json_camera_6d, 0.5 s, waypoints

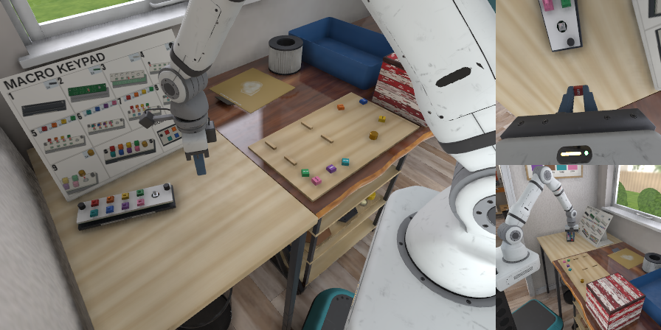R -110 3 726, 3 71 70, -21 -68 70, 17. Base. Camera 577, -4 -72 -70
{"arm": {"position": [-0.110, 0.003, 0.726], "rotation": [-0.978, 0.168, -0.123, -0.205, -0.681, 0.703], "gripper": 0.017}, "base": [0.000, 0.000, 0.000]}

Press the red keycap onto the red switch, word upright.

{"arm": {"position": [-0.296, 0.042, 0.695], "rotation": [-0.965, 0.200, -0.169, -0.260, -0.668, 0.697], "gripper": 0.000}, "base": [0.000, 0.000, 0.000]}
